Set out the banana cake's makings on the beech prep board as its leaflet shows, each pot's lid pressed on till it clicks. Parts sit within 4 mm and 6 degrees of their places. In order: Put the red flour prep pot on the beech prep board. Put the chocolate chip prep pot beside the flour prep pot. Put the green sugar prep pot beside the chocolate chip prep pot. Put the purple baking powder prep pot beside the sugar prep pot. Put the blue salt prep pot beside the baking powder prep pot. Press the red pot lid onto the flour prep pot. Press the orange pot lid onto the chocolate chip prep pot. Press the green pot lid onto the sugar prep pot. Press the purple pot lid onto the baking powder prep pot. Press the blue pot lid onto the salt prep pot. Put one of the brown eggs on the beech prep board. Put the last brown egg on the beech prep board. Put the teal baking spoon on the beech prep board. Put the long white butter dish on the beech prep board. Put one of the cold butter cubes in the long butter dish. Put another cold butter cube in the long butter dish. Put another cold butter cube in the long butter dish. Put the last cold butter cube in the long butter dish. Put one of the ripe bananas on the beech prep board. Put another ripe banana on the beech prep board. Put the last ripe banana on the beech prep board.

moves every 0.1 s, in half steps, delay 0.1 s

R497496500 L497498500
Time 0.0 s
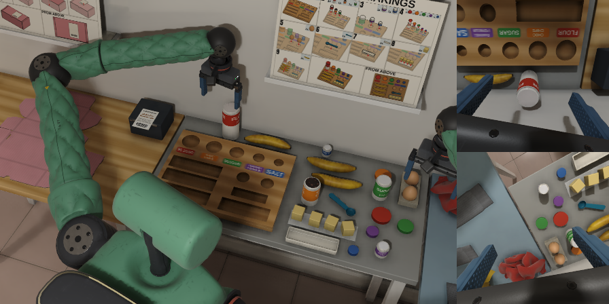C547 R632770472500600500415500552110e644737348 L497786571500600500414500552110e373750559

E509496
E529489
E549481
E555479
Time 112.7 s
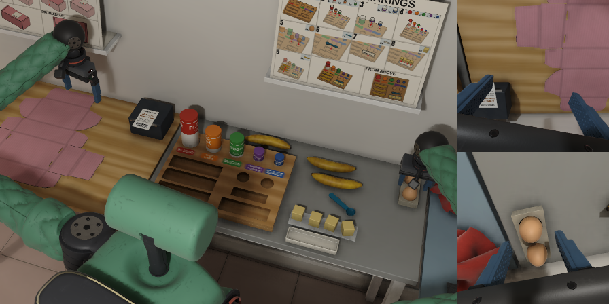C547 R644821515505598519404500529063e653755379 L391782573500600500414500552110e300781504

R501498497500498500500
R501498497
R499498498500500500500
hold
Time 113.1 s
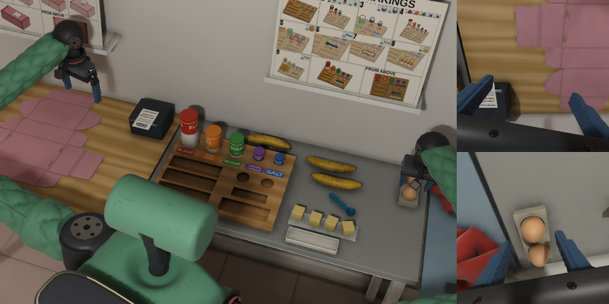C547 R645821515505598519404500528063e653755379 L391782573500600500414500552110e300781504

R501504497
R502512499
R502524504
R503532505
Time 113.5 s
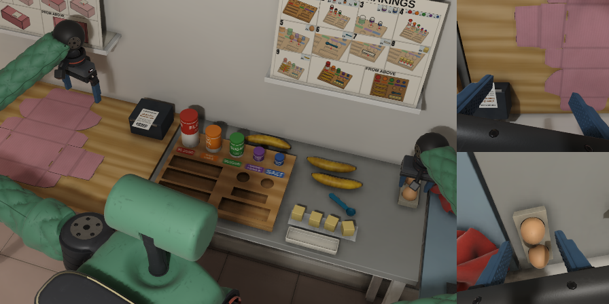C547 R645823515506598519404500529063e653756379 L391782573500600500414500552110e300781504

R503538505
R503536505e501508524
R504526503
R502516499
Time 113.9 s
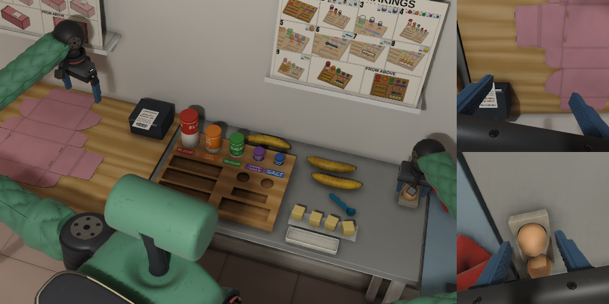C547 R645831517505598519404500529063e653758382 L391782573500600500414500552110e300781504

R501506497
hold
R501498497500500500478
hold
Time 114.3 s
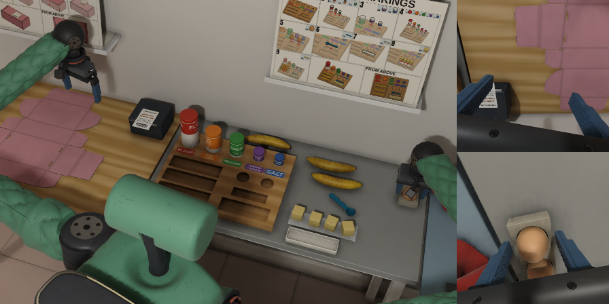C547 R645833517506598519404500529063e653758382 L391782573500600500414500552110e300781504

hold
hold
R501498497500500500496
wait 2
R499488498
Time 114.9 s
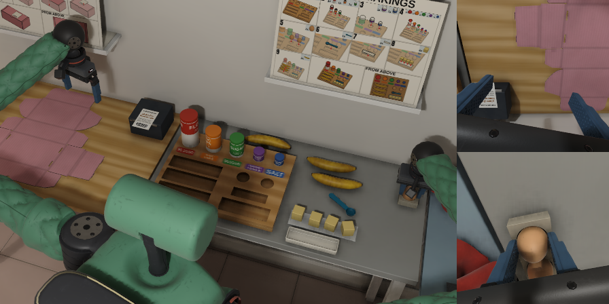C547 R645833517506598519404500528043e653758382 L391782573500600500414500552110e300781504

R499476498
R499464498
R496456497
R484460499e495482509
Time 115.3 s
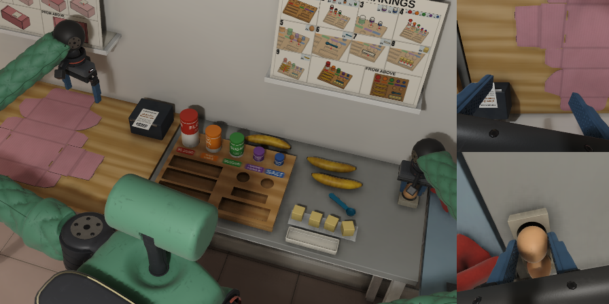C547 R645829517506598519404500529043e653757382 L391782573500600500414500552110e300781504

R466470503
R441482506
R419488508
R405494510e492482539
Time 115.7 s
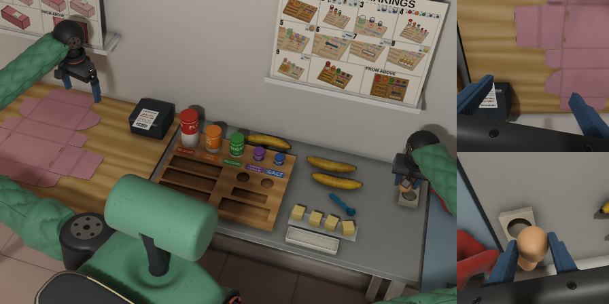C547 R637823518506598519404500529043e652754383 L391782573500600500414500552110e300781504

R396498510e489478547
R392498510500502500500e489482552
R396498510e487480555
R392498510501500502500e486482558
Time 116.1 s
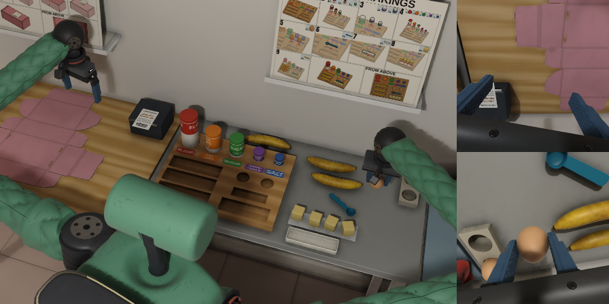C547 R615822521507598519404501529043e650750391 L391782573500600500414500552110e300781504

R392494510e483480561
R394494511e479480568
R396492510e476478569
R394494511e470478577
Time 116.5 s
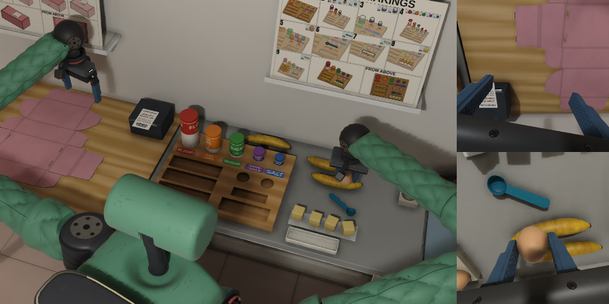C547 R592822524506598519404500529043e646744403 L391782573500600500414500552110e300781504

R395494513500502500500e470478576
R394494511e466480581
R394496511e463482580
R394496511501500502500e456482583
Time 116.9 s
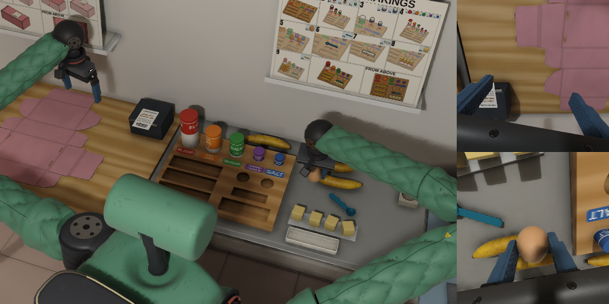C547 R568821526507598519405501530043e640738418 L391782573500600500414500552110e300781504

R392496512e452482585
R392496512e448484585
R394498511e445486584
R395498513e441488584
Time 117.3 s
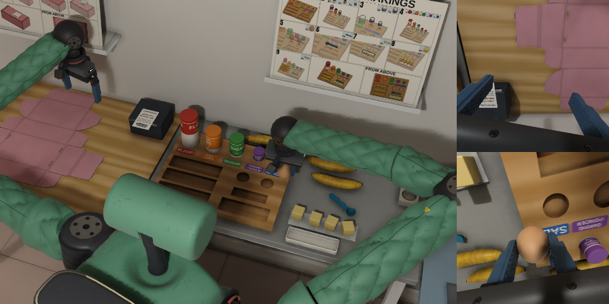C547 R545821529506598519405500531043e629733435 L391782573500600500414500552110e300781504

R399500511e440492582
R413508509e446500573
R432512506e454504560
R454514502
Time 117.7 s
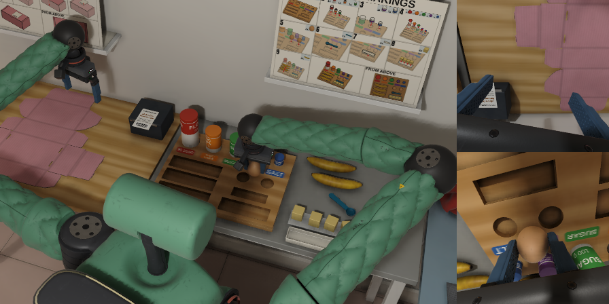C547 R523822532507598519405501531043e617730451 L391782573500600500414500552110e300781504

R476512501
R490506498
hold
R501496497500502500500
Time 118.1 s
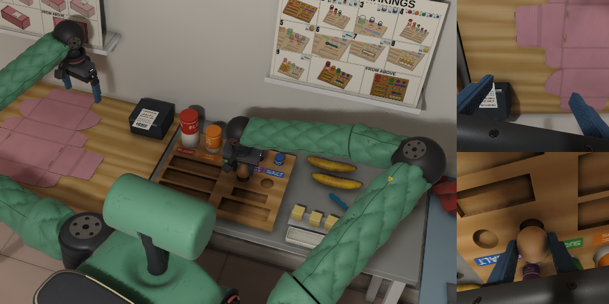C547 R516825533506598519405500531043e613731456 L391782573500600500414500552110e300781504

hold
hold
R501502497502500499500
R502506499
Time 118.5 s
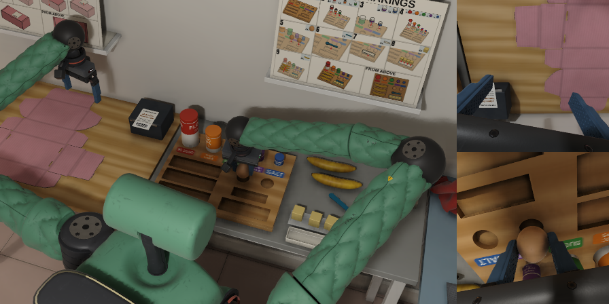C547 R516825533506598519405500531043e612731456 L391782573500600500414500552110e300781504

R502512499
R501516497
R500514496
R499508498500500500511
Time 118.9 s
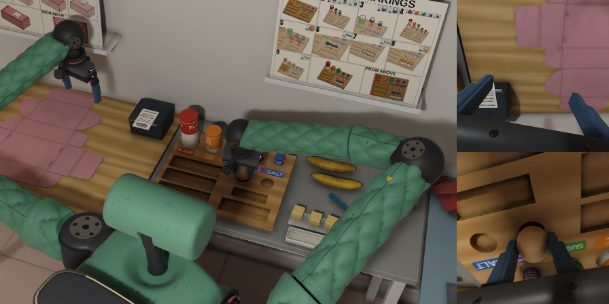C547 R516828533507598519405500531043e612732457 L391782573500600500414500552110e300781504

R499502498
hold
hold
hold
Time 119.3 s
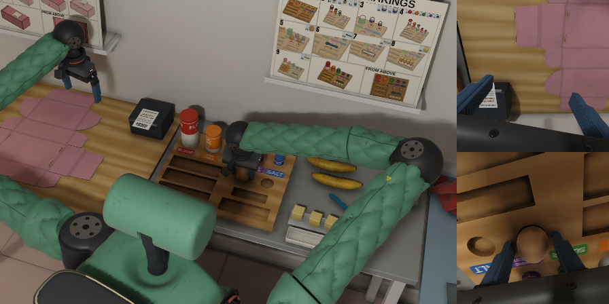C547 R516830533507598519405500531054e612733458 L391782573500600500414500552110e300781504

hold
R500488496
R501476493
R504458489e500486491
R507446488503498501500e504478480
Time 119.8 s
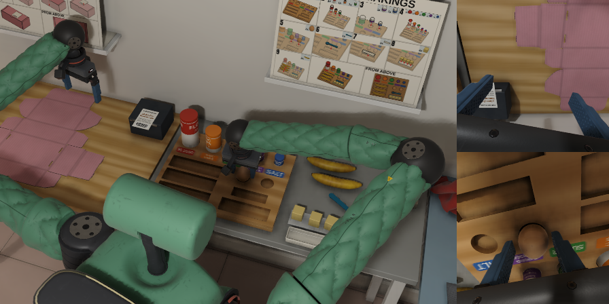C547 R516827532507598519405500531054e613732457 L391782573500600500414500552110e300781504

R520446486503496501500e513482472
R533456486501496502509e524494466
R555466489501496502500e537506458
R574480489503494501500e548516448
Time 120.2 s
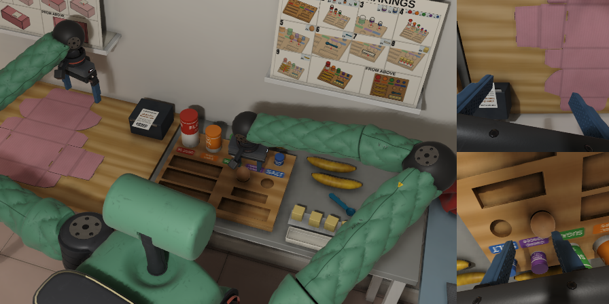C547 R521816530505598521404499529054e617728449 L391782573500600500414500552110e300781504

R590492488503494501500e555526440
R601500489504494503500e558532432
R604504490503494501500e555536434
R605504492503494501500e550536434
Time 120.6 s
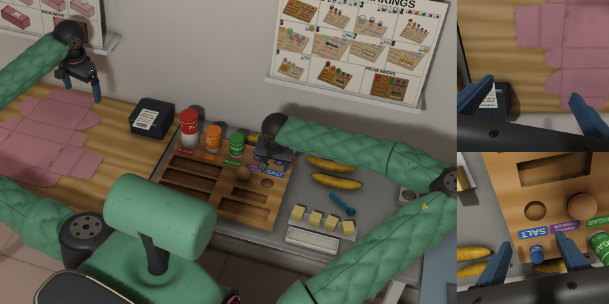C547 R542815528503597523403497524063e629732434 L391782573500600500414500552110e300781504

R602502491503494501500e543534437
R606502489502494499500e541532434
R602502486502494499500e535532439
R604502485e532534438
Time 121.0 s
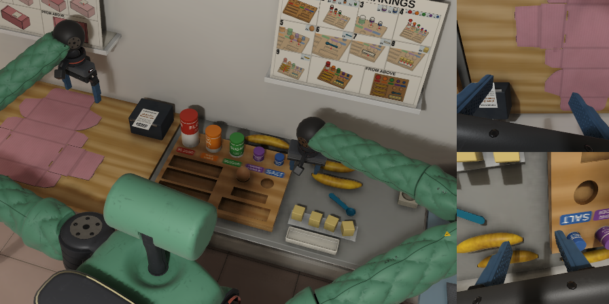C547 R565817527501597524402496519063e640739417 L391782573500600500414500552110e300781504

R603502484503496501500e530534437
R602506482503494501500e529536435
R601506480504494500500e525536437
R601506480505494502500e521536439
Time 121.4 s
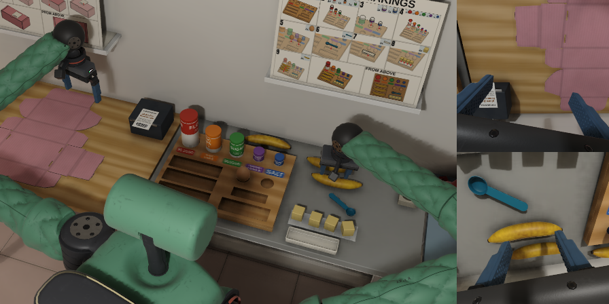C547 R587818524499596526401495515063e647746401 L391782573500600500414500552110e300781504

R601506480505494502500e517532443
R604506481504496500500
R602506486503496501500
R603504493502494499500
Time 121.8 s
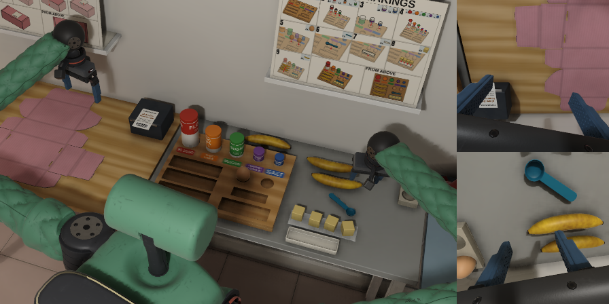C547 R610820520497596529401493511063e652753386 L391782573500600500414500552110e300781504

R604500499499494498500e505516487
R605496507498494496500e501504502
R599492517496494495500
R593492526493496495500
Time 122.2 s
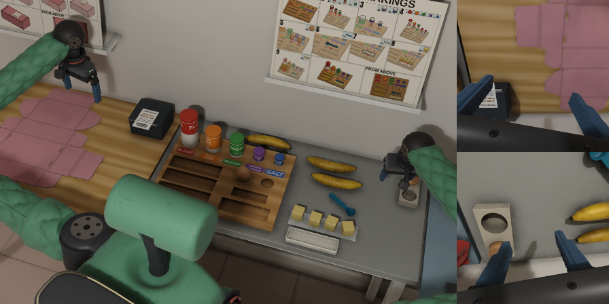C547 R633820521496596528400495506063e653757380 L391782573500600500414500552110e300781504

R578496533490496494500
R561502530490496494500e493494559
R538504524493498495500e492492548
R519504515
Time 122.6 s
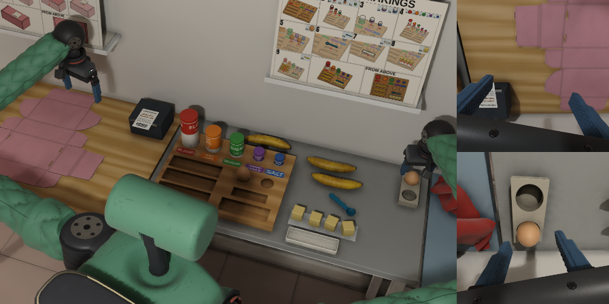C547 R649820528499598521400498503063e652757389 L391782573500600500414500552110e300781504

R505502506499498498500
hold
R501498497
hold
hold
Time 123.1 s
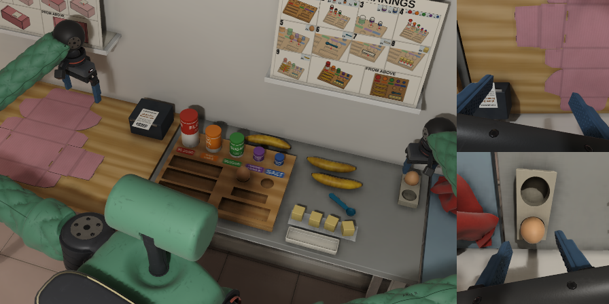C547 R650821530500598520400500502063e652757392 L391782573500600500414500552110e300781504

R500504500
R501512502499502498500
R500524504
R501532506502500499500
R501538506
